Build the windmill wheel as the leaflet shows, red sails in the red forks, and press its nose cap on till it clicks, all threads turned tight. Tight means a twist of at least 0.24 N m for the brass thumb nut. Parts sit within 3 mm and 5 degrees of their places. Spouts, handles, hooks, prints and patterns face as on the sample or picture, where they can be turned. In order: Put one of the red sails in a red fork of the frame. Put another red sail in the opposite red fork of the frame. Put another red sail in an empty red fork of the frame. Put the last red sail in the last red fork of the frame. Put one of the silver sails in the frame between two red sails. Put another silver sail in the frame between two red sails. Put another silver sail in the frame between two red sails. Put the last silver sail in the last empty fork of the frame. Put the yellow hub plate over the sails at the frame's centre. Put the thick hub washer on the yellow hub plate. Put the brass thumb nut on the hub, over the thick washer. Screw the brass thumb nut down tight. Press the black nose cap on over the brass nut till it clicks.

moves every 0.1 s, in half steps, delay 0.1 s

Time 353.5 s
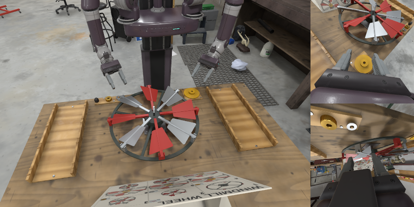C545 R454637424543562434584500555056e435531468 L557634431448562441425500566062e586528470

R474546506499512498500 L475546507
R488542504498506501500 L488540504
R495530504500504503500 L500528503
R500518503 L502516503
R500508503
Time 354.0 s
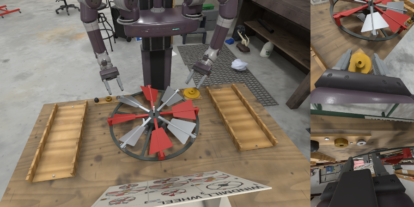C545 R449647425538561431588500548056e429543468 L552645432447562441426500567062e583540466

L500500503
hold
R501498502
hold
hold
L501498502
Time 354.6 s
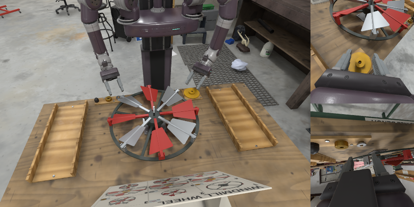C545 R450648425537562431588500548056e429544468 L552645432447562441425500567062e583541466

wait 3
L502500503
hold
hold
L501498502
hold
hold
L501506502500500500492
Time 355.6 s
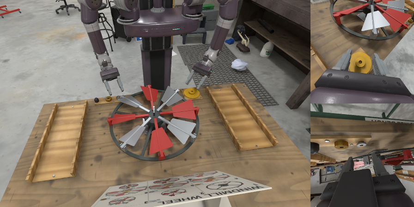C545 R450648425537562431588500548056e429544468 L552645432447562441425500567062e583541466

L502516503
L501526504
L501534504500498500494
L501534504
L501528502
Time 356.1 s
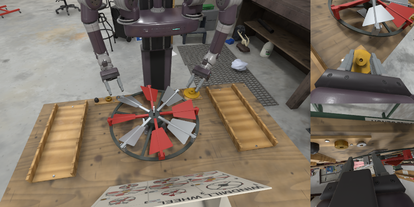C545 R450648425537562431588500548056e429544468 L552651433448562441425500566048e584546465

L501518502
L500510503
hold
L501500502
L501498502500500500460
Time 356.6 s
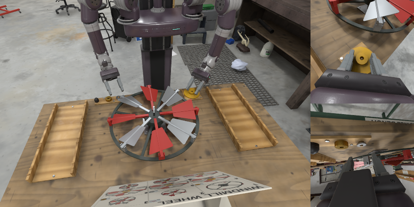C545 R450648425537562431588500548056e429544468 L552655433448562441425500566048e584551465

L501498502500500500460
L500498503499500498460
L500498503499500498490
L500498503500500500490
L501494502500500500490
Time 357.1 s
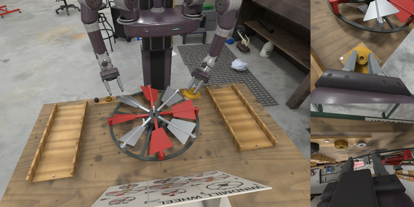C545 R450648425537562431588500548056e429544468 L552655433448562441425500566035e584551465

L501484502
L500466503e490468526
L498446501e485450530
L496424498
L490412490
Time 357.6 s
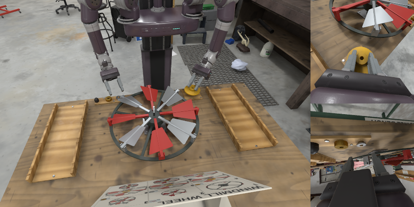C545 R450648425537562431588500548056e429544468 L552647433448562441425501566035e582544468

L473414473
L457422455
L441430442
L436436436
L434444433
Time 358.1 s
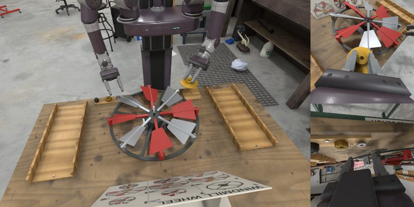C545 R450648425537562431588500548056e429544468 L544629424449562441425500566035e571525469

L431454430
L429470426
L425484425498500501500
L423492423
L425496422
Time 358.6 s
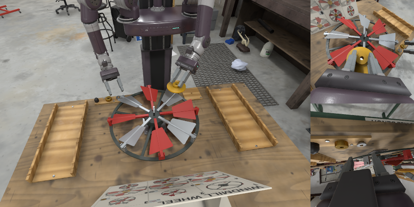C545 R449648425537562431588500547056e429544468 L523619403448562441425500566035e556520465

L426498423
L427498425
L434498433
L445500441
L461502457
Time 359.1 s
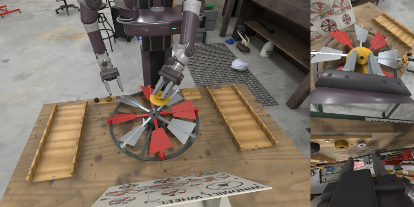C545 R449648425537562431588500547056e429544468 L504620383448562442425500567035e544527458

L476504473
L491506489
L500508497
L503506500
hold
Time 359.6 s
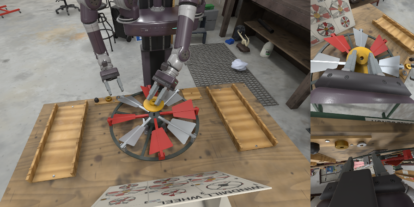C545 R449648425537562431588500548056e429544468 L499621378448562441425500566035e540532455

hold
hold
L502498503
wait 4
L502498503
hold
hold
L502496503
hold
hold
L501500504
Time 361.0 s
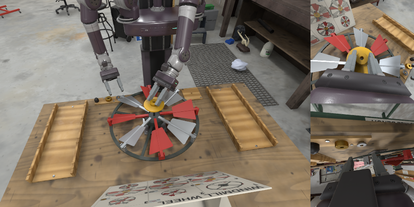C545 R449648425537562431588500548056e429544468 L499622378448562441425500566035e540532455

L499502506
L499506506
L501508504
L502510503
L501508502498500501500
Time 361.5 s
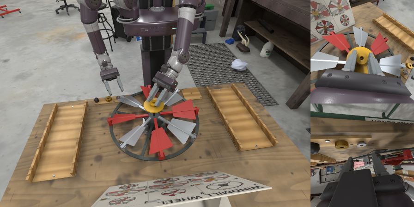C545 R449648425537562431588500548056e429544468 L499624379448562441425500566035e540533454

L501510502
L502514503
L502522503
L501526502
L502530503
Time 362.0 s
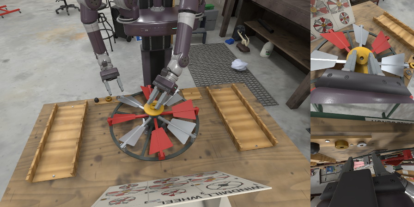C545 R449648425537562431588500548056e429544468 L499629378448562441425500567035e540537454

L502528503
L502528503
L502526503
L502518503
L501510502
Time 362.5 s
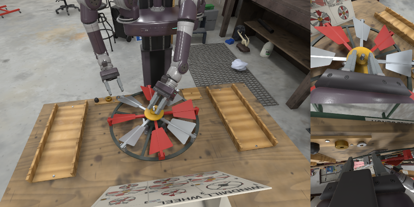C545 R449648425537562431588500548056e429544468 L499636378448562441425500567035e539545452

hold
hold
hold
L501498504500500500517
hold
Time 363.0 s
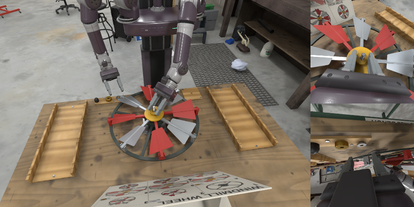C545 R449648425537562431588500548056e429544468 L499638378448561441425500566037e539546452

hold
hold
R502502503500500500492 L502496503
R504508502 L505492503
R507516502500500500494 L509482508
R508524504 L512470516
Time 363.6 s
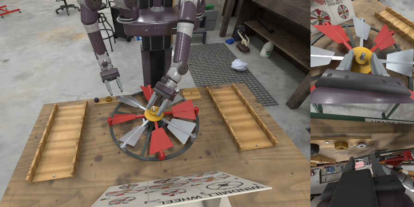C545 R450649425537562431588500548048e429545468 L499637379448562441425500566052e539545452

R507528505 L524460524
R504526505 L542454533
R502520503 L564456541
R502512503 L584466548
R501504502500500500460 L598476550
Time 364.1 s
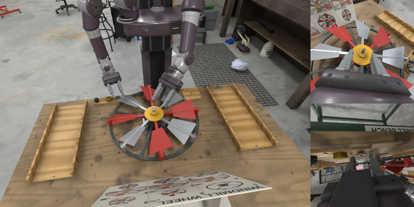C545 R451656425538561431588500548042e429551467 L508628385448561441425500566052e545534456

R501500502500500500460 L602480551
R501498502500500500462 L601480550
L600480551
L602480551
L602480551
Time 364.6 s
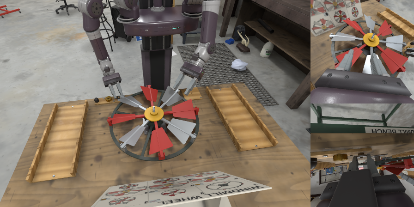C545 R451657425538561431588500548028e429552467 L533622398448561441425500566052e561524462

R501496502 L602480551
R501490502 L602480551
R500474503 L601478550
R500454503 L598480550
R504434499 L582482542
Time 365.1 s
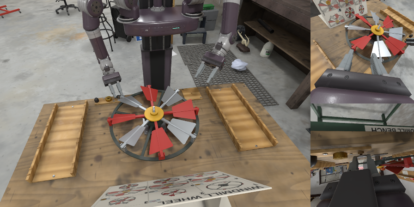C545 R451655425538562431588500548028e429550467 L559617411448561441425500566052e579518469

R509416495500498500500 L558490531
R523412481500496500500 L532494515
R543420464500490500500 L513498507502500499500
R561432449500486500500
R574438439499484498500
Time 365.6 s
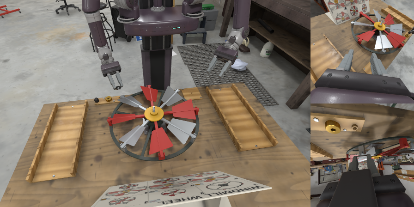C545 R455636422539562432587500550028e436531467 L571614417448561441425500566052e587516474

R580448434499484498500
R583462431500484497500
R585476430499482498500
R586488429499482498500
R587494426499482498500
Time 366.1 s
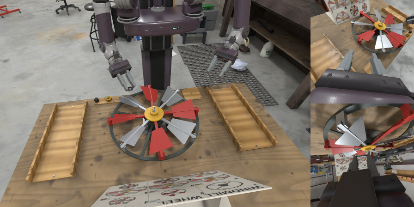C545 R475625404548563439579500561028e451522459 L572614417448562441425500566052e587515474

R585496427499482498500
R582498432499484498500
R575500440499486498500
R558500451499488498500
R539502466499492498500
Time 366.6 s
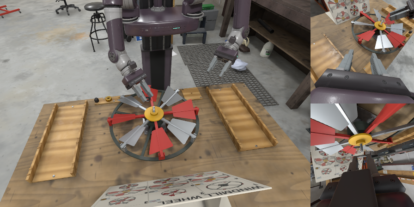C545 R496625386557562446569500572028e463527449 L572614417448562441425500566052e587515474

R522506483
R509508495498498501500
R502506499
R498504501
R498502501
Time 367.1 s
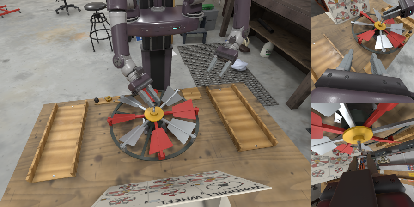C545 R501626380559562448566500575028e465531446 L572614417448562441425500566052e587515474

R500502503
hold
hold
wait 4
L496498501
hold
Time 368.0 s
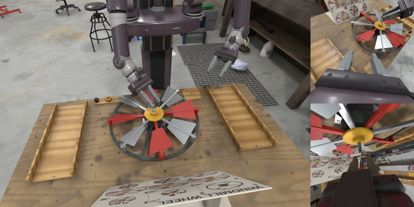C545 R501627380559562448566500575028e465531445 L572614417448562441425500566052e587515474

hold
hold
R497500502502500499500
R496502501503500500500
R496504501
